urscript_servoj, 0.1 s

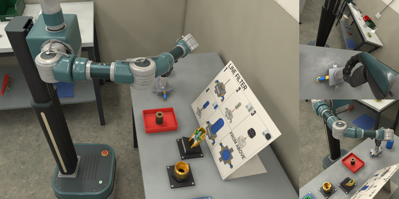R joints 90 8 -96 63 -51 90 81, 505 90 118, 0 -1 -100, -88 47 0, 21, tips 17 28 124, 25 64 126, 7 63 125, -11 43 56, -22 42 51. Torso joints 730. Base. Camera 425 -958 968, 1 71 -70, 100 0 1
servoj([1.5625, 0.1388, -1.6758, 1.0969, -0.8974, 1.5662, 1.4179])
rq_move(200)
set_thumb([0.017, 0.028, 0.124])
set_index([0.025, 0.064, 0.126])
set_middle([0.007, 0.063, 0.125])
set_ring([-0.011, 0.043, 0.056])
set_little([-0.022, 0.042, 0.051])
set_torso([0.730])
set_base([0.000, 0.000, 0.0000])

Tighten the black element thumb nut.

servoj([1.5734, 0.3228, -1.6841, 1.3614, -0.9375, 1.1892, 1.9085])
rq_move(239)
set_thumb([0.019, 0.055, 0.114])
set_index([0.021, 0.049, 0.120])
set_middle([0.006, 0.050, 0.119])
set_ring([-0.010, 0.042, 0.056])
